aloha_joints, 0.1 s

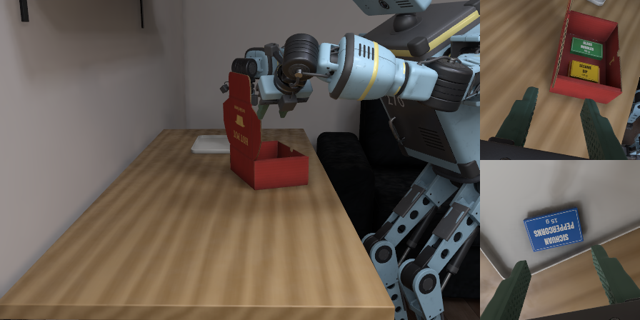R joints 128 66 -103 101 92 -84 68, 501 -394 81, -1 -1 -100, -54 -84 1, 63. L joints 116 40 -70 59 125 -86 -69, 641 226 225, -1 -77 -64, -100 0 1, 45. Torso joints 361. Base. Camera 1072 1325 404, -30 -92 -24, -95 31 -1
[2.017, 0.697, -1.223, 1.024, 2.189, -1.501, -1.212, 0.41, 2.229, 1.146, -1.804, 1.763, 1.602, -1.459, 1.182, 0.57, 0.361, 0.000, 0.000, 0.000]

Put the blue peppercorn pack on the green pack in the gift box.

[2.018, 0.695, -1.223, 1.021, 2.189, -1.502, -1.214, 0.41, 2.190, 1.123, -1.809, 1.723, 1.587, -1.421, 1.167, 0.70, 0.361, 0.000, 0.000, 0.000]
